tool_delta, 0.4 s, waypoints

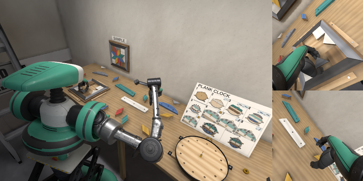R 117 584 738, 0 100 -1, 29 1 96, 65, tips 15 7 125, 24 87 125, 6 87 125, -10 40 66, -22 40 59. L -460 729 1050, -17 97 -20, -64 -26 -72, 39, tips 15 -20 124, 24 -74 125, 6 -74 125, -10 -41 65, -22 -40 57. Base. Camera 764, 1 57 82, 100 -2 0

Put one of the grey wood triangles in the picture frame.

R500499499t500500500i500500500r500500500l500500500 L499523505499500500501t500500500m500501500r500500500l501500501 B500500500
